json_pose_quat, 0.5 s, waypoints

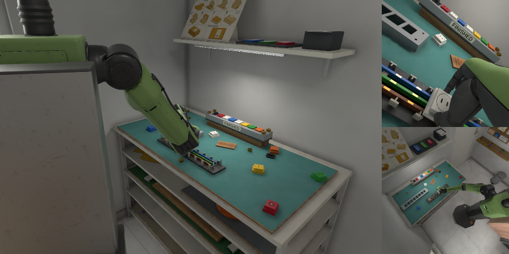R 478 -480 900, -3 -1 -100, 41 -91 0, 23, tips 14 20 124, 15 72 125, 7 44 63, -10 42 56. Base. Camera -607 -164 1483, 88 -26 -40, -28 -96 1
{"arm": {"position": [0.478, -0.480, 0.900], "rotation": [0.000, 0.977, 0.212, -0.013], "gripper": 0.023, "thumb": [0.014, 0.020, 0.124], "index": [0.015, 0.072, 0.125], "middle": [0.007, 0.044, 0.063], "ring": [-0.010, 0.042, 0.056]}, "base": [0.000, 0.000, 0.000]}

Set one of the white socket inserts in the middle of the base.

{"arm": {"position": [0.478, -0.480, 0.887], "rotation": [-0.004, 0.977, 0.212, -0.009], "gripper": 0.008, "thumb": [0.016, 0.044, 0.118], "index": [0.018, 0.048, 0.118]}}
